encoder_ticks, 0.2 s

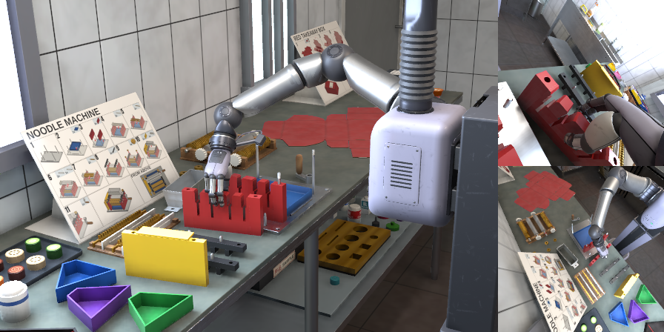R joints 115 24 46 81 -18 -52 -84, 507 -7 81, 0 0 -100, -20 98 0, 28, tips 12 19 105, 20 60 105, 5 59 105, -9 34 55. Torso joints 770. Base. Camera -312 1232 714, 48 -80 -35, -86 -50 -3
3353,2323,2571,2971,1847,1461,1091,28,12,19,105,20,60,105,5,59,105,-9,34,55,770,0,0,2048

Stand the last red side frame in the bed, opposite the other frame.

3353,2323,2571,2972,1847,1461,1091,18,13,25,105,20,56,105,5,54,105,-9,34,55,770,0,0,2048
